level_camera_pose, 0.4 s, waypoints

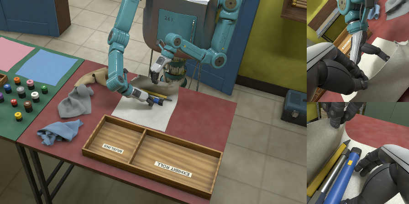R 25 1243 1262, 18 86 47, 91 3 -41, 62, tips 15 8 124, 21 85 126, 4 85 125. L 75 1145 1300, -5 100 -7, 56 8 82, 0, tips 14 -42 125, 22 -49 125, 4 -45 125. Base. Camera 2025, 4 70 71, 100 -6 0
R506811566518586547591503459062t500500500i500500500m500500500 L519786575495600493556508582000t500500500i500500500m500500500 B500500500

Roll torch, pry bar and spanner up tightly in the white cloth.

Rm500501500 L518784574495600493556509582000t505467483i496521489m501509495
